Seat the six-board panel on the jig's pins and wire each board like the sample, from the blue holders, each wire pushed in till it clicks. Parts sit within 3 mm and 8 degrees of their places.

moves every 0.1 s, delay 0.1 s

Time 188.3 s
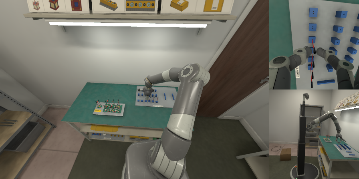C546 R537697410502599517508483598006t500484676i530621661m500514678r470625657e573565332 E493546

Rt500505500m500494500
R500500500500500500500t500501500m500498499
Rt500504498i500503497m500492496r500498502
Rt500508496i500499500m500486493r500493506
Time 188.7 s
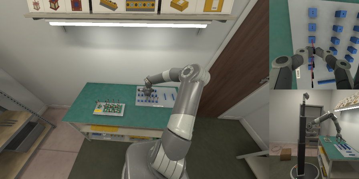C546 R537697410502599517509483598001t500486676i530620661m500511679r470625657e573565332 E493546

Rt500511494i500495504m500482491r500493506
R500498500t500511495i500494505r500492506
R500495500i500495504m500482492r500492506
R500493499i500496502r500492506
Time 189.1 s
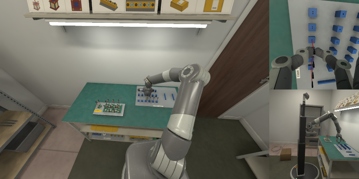C546 R537696410502599517509483598000t500487675i530612667m500510678r470615664e573565332 E493546

R500491499i500497502r500492505
R500482500i500498502r500492505
R499472500i500494503r500492505
R497462499i500497502r500492505
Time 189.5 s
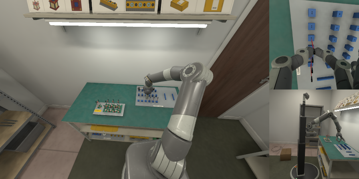C546 R537690410502599517509483598000t500487675i530610669m500510678r470607670e573562330 E493546

R494454497499500500500i500499500r500492504
R489451496i500505497r500493503e496480481
R486452496e495482483
R481454494499500500500r500496502
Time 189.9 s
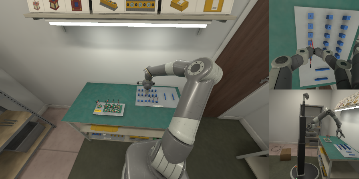C546 R533667409502599517509483598000t500487675i530605672m500510678r470597675e571551320 E493546

R475456492
R469460491499500500500
R466465489498500500500
R461471487
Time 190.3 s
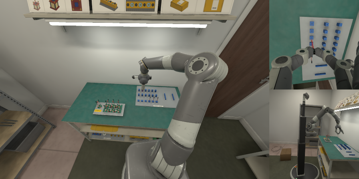C546 R520650405502599515509484598000t500487675i530608671m500510678r470594676e563543314 E493546

R458476487e483493496
R455481486e484496500
R455485485499500500500
R453490484
